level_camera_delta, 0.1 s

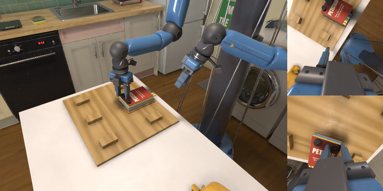R -102 550 710, 0 100 0, -90 0 43, 37. L 152 438 641, -39 92 4, 57 21 79, 37. Base. Camera 612, 0 62 79, 100 1 0

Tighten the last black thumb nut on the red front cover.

R500481500 L500500500 B500500500
